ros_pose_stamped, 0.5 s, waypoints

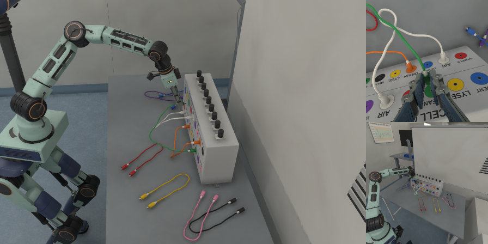R 631 235 1029, 34 11 -93, -29 96 1, 13. Base. Camera 778 -1038 1972, -7 76 -64, 99 14 5
pose: {position: {x: 0.6306, y: 0.2355, z: 1.0293}, orientation: {x: -0.141, y: 0.973, z: 0.030, w: 0.180}}
gripper: {position: 0.0135}
base: {forward: 0.0000, left: 0.0000, turn_left: 0.000}

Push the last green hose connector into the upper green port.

pose: {position: {x: 0.6403, y: 0.2388, z: 1.0313}, orientation: {x: -0.142, y: 0.973, z: 0.030, w: 0.181}}
gripper: {position: 0.0081}
